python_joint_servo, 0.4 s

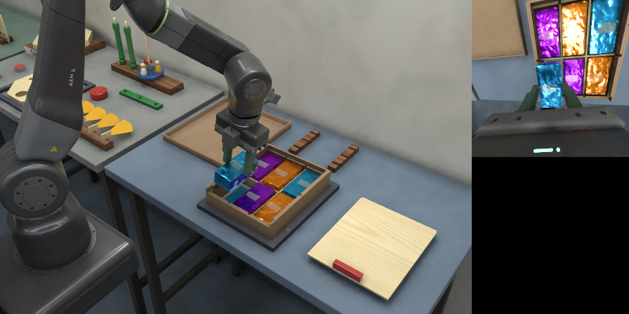R joints 25 32 97 11 56 -30, 422 -198 113, 1 17 -98, -3 -98 -18, 48. Torso joints 434. Base. Camera -235 -764 768, 61 53 -59, 63 -77 -4
arm.servo_j([0.432, 0.553, 1.691, 0.197, 0.973, -0.521])
arm.gripper.move(0.048)
torso.move(0.434)
base.move(0.000, 0.000, 0.000)

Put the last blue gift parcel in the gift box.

arm.servo_j([0.434, 0.595, 1.711, 0.206, 0.914, -0.537])
arm.gripper.move(0.046)
